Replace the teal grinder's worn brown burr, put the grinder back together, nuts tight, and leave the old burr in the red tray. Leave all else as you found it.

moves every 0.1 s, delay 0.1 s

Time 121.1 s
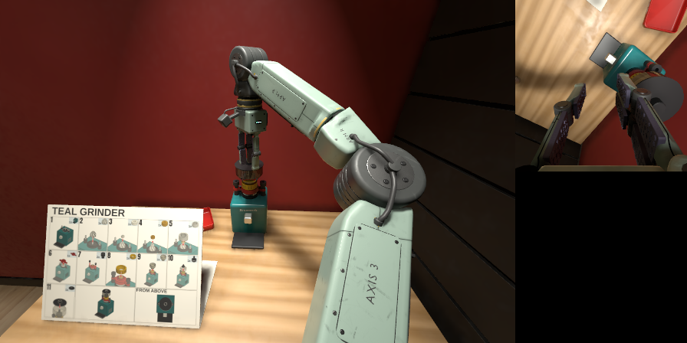C529 R493556371500600500447500585039e542536305

B530536484
B527533485
B524530487
B521526488
B516520491
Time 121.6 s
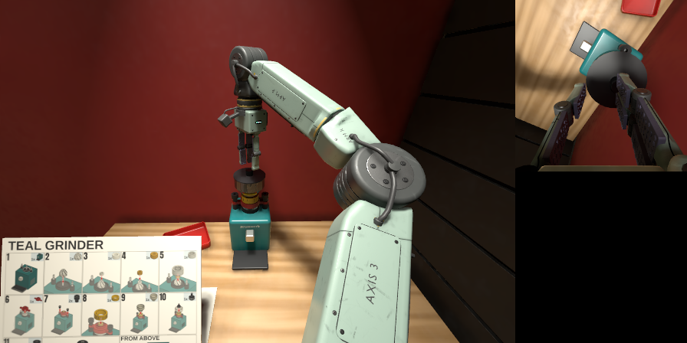C529 R493556371500600500447500585039e542536307

B512515493
B508509496
hold
hold
hold
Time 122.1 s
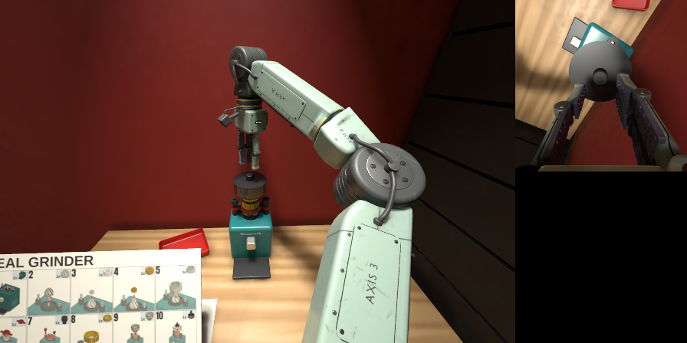C528 R493556371500600500447500585039e541536307

hold
hold
hold
hold
R498510499
R496521498
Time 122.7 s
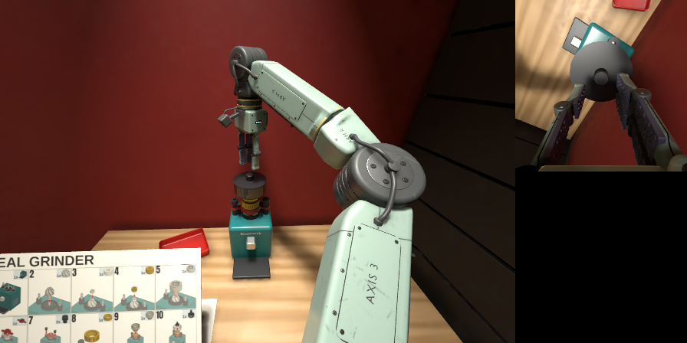C528 R492556371500600500447500585039e542537307

R497525498
R499522499500500501477
R500513500
R500505500
hold
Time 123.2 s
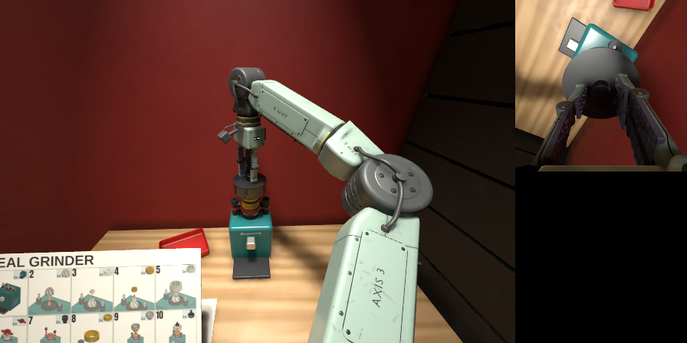C528 R491566370500600500447500585025e546541308

hold
hold
R500490500
R502481500500502500493
R510480501500509500504
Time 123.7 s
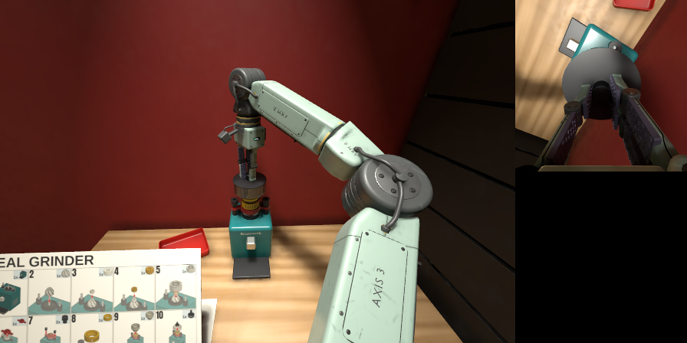C528 R492562370500600500448500585022e545539307

R521485502500516500500
R537495503500521500500
R549504504500523500500
R554511505500523500500
R554516505500524499500
